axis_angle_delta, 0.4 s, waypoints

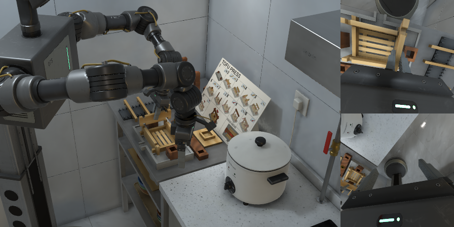R 617 -178 373, 0 0 -100, 0 -100 0, 110. L 393 360 123, -21 -14 -97, -57 82 0, 11. Base. Camera 791 -1318 1316, -16 81 -56, 98 19 0

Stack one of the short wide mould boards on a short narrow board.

right position: -0.1 0.1 0.0
left position: 0.0 -0.2 -0.3; rotation: -0.68 -0.45 0.58 0.2; gripper: 0.0
base: 0.0 0.0 0.0
